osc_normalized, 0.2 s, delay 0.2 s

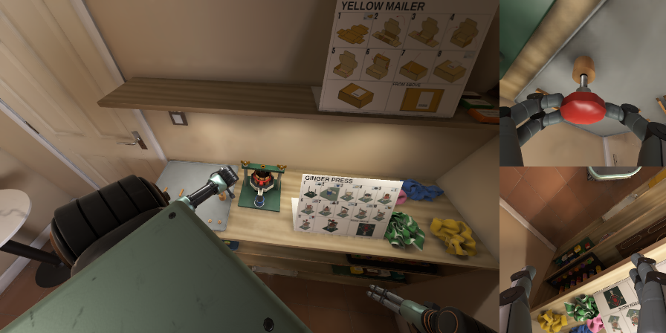R 421 -269 1036, 25 0 -97, 0 100 0, 126, tips 0 -75 146, 12 74 147, -12 74 147. L 397 513 956, 9 46 -88, -98 19 -1, 46, tips 0 33 132, 12 -30 130, -12 -30 130. Base. Head 41 48. Camera 112 53 1705, 50 44 -74, 66 -75 0

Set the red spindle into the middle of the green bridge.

[-0.001, 0.002, 0.001, 0.000, 0.000, 0.000, -1.00, 0.000, 0.000, 0.000, 0.000, 0.000, 0.000, 0.000, 0.000, 0.000, 0.074, -0.122, 0.166, 0.000, 0.000, 0.000, 0.51, 0.000, 0.008, 0.006, 0.000, 0.000, 0.000, 0.000, 0.000, 0.000, 0.000, 0.000, 0.000, 0.000, 0.000]
